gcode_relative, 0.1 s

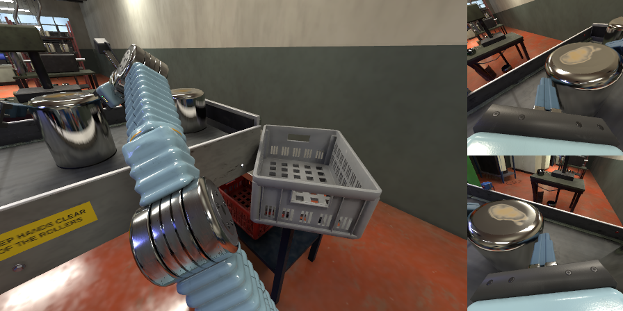R 675 -141 1050, 90 22 -38, 35 -89 30, 0. L 696 35 1050, 81 -48 -33, -58 -72 -38, 0. Head -40 29. Camera 43 -59 1172, 67 -57 -48, -65 -76 0

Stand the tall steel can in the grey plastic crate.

T1 G91 G1 X0.2 Y0.9 Z0.1
T2 G91 G1 X-0.7 Y-1.2 Z-0.7
